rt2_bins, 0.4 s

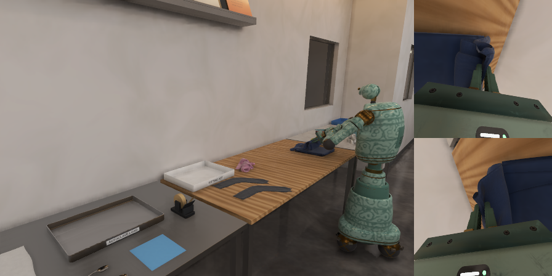R 509 -98 125, 83 0 -56, -56 0 -83, 10. L 508 93 123, 83 -1 -56, 56 0 83, 8. Base. Camera -496 2497 706, 69 -69 -22, -71 -71 -1

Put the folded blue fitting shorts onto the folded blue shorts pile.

0 105 128 111 128 128 128 240 106 128 111 128 128 128 246 128 128 128
